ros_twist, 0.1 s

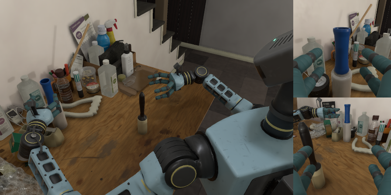R 550 146 1080, 2 99 -14, 100 -3 -1, 96, tips 19 -57 131, 19 56 131, -19 56 131, -19 -57 131. L 530 598 1111, 100 -10 -1, -10 -100 0, 63, tips 19 39 131, 19 -40 131, -19 -40 131, -19 40 131. Camera -204 383 1655, 75 -20 -63, -26 -97 0

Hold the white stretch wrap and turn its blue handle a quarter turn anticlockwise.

right_twist: {linear: {x: 0.000, y: 0.000, z: 0.000}, angular: {x: 0.00, y: 0.00, z: 0.00}}
right_gripper: {position: 0.097}
right_thumb: {thumb_x: 0.000, thumb_y: 0.000, thumb_z: 0.000}
right_index: {index_x: 0.000, index_y: 0.000, index_z: 0.000}
right_middle: {middle_x: 0.000, middle_y: 0.000, middle_z: 0.000}
right_ring: {ring_x: 0.000, ring_y: 0.000, ring_z: 0.000}
left_twist: {linear: {x: 0.083, y: -0.009, z: -0.001}, angular: {x: 0.00, y: 0.00, z: 0.00}}
left_gripper: {position: 0.055}
left_thumb: {thumb_x: 0.000, thumb_y: -0.033, thumb_z: 0.000}
left_index: {index_x: 0.000, index_y: 0.028, index_z: 0.000}
left_middle: {middle_x: 0.000, middle_y: 0.027, middle_z: 0.000}
left_ring: {ring_x: 0.000, ring_y: -0.028, ring_z: 0.000}
